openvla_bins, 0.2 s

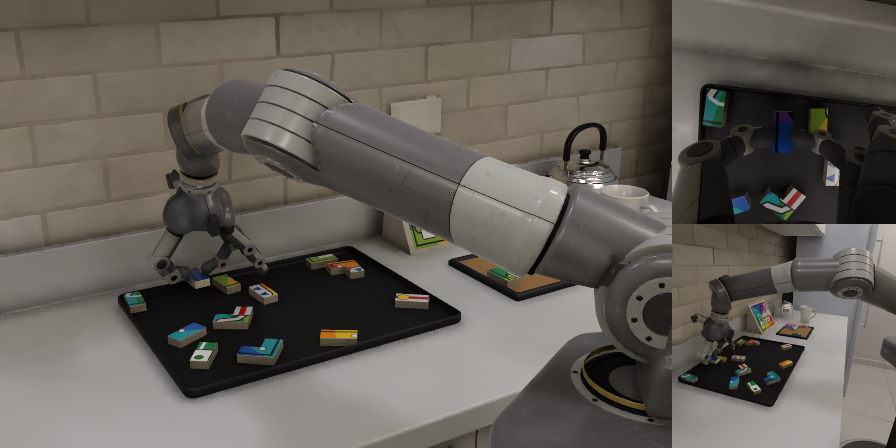R -236 85 1337, -12 83 55, 83 -22 51, 19, tips 0 -24 158, 30 110 168, 0 18 160, -30 110 168. Base. Camera 562, -1 -94 -33

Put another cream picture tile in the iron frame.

159 120 135 127 151 135 7 128 128 128 128 128 128 128 128 128 128 128 128 128 128 128
